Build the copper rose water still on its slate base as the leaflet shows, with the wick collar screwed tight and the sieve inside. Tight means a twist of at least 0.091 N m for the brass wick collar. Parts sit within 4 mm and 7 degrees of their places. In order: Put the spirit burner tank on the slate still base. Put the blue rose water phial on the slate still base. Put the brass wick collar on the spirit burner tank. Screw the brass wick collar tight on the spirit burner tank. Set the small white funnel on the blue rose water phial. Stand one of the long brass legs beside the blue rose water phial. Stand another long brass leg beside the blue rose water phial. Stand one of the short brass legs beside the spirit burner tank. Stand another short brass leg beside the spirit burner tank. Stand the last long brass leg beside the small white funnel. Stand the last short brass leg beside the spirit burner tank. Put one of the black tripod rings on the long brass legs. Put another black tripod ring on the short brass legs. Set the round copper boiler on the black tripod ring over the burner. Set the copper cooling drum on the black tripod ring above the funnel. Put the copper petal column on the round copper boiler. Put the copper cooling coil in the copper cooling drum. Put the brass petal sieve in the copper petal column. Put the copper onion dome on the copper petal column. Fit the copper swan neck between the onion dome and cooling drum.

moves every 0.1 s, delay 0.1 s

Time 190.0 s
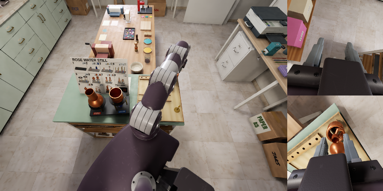C560 R571689418505599510589500455038e541598357 L361660209429571499498500600052e414552209 E445560

R499506499
hold
R500499499
R500499499500500500462
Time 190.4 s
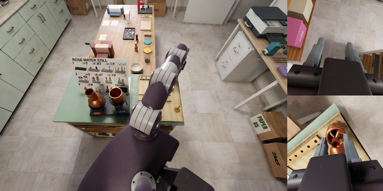C560 R570693418505599510589500455038e541601358 L360660208429571499498500600052e414552209 E445560

hold
hold
hold
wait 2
R500485499
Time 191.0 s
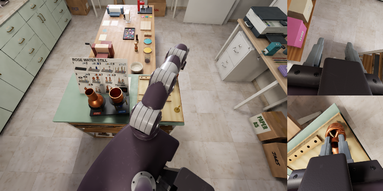C560 R570693418505599510589500455019e541601358 L361660208429571499498500600052e414552209 E445560

R499470498
R495456496
R488451492
R475457484500503500500
